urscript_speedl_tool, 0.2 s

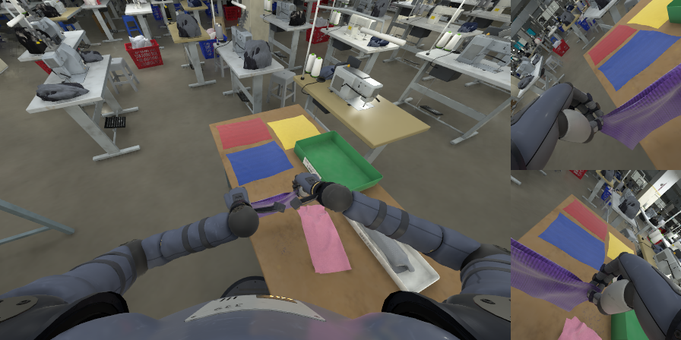R 164 572 338, -4 99 14, -25 -14 96, 1, tips 17 42 122, 20 59 125, 4 57 125, -12 53 122, -27 55 109. L -47 572 282, -4 99 13, 26 14 -96, 0, tips 17 -46 122, 22 -59 125, 4 -56 124, -12 -54 121, -27 -55 109. Base. Head 0 52. Camera 785, 0 79 61, 100 0 0

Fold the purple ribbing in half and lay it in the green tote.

speedl(in_tool([0.000, 0.000, 0.000, 0.00, 0.00, 0.00]), a=5) # right
rq_move(255) # right
set_thumb([0.000, 0.000, 0.000]) # right
set_index([0.000, 0.000, 0.000]) # right
set_middle([0.000, 0.000, 0.000]) # right
set_ring([0.000, 0.000, 0.000]) # right
set_little([0.000, 0.000, 0.000]) # right
speedl(in_tool([0.005, 0.000, 0.001, 0.00, 0.00, 0.00]), a=5) # left
rq_move(255) # left
set_thumb([0.000, 0.000, 0.000]) # left
set_index([0.000, 0.000, 0.000]) # left
set_middle([0.000, 0.000, 0.000]) # left
set_ring([0.000, 0.000, 0.000]) # left
set_little([0.000, 0.000, 0.000]) # left
set_base([0.000, 0.000, 0.49])
set_head([0.00, 0.00])
